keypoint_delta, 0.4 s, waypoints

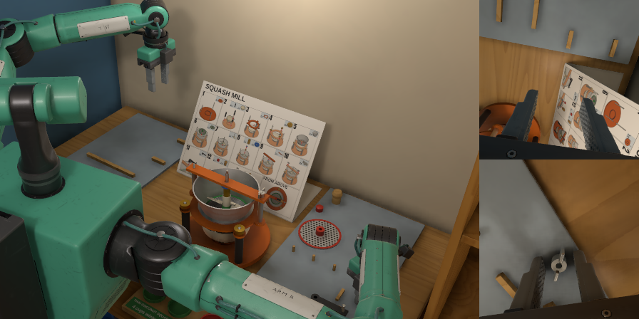R 333 1084 918, 0 100 0, 59 0 -81, 32. L -209 785 1453, 0 100 1, 54 -1 84, 47. Base. Camera 1108, 2 58 81, 100 -3 0

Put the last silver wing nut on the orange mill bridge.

R500500500519499474481499526 L500500500 B500500500
